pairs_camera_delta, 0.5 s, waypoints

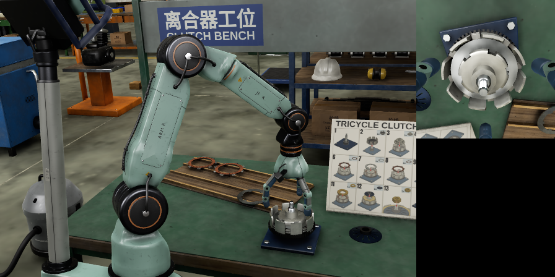R 237 181 1369, 6 94 34, -50 -27 82, 121, tips 0 -69 147, 60 34 146, -59 34 146. Base. Camera 772, -7 -94 -34

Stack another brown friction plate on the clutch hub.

position x=-31 y=-55 z=+69 rotation rx=+0.1 ry=-1.5 rz=-0.3 grip=+1 thumb thumb_x=+0 thumb_y=+0 thumb_z=+0 index index_x=+0 index_y=+0 index_z=+0 middle middle_x=+0 middle_y=+0 middle_z=+0 | base forward=+0 left=+0 turn_left=+0.0
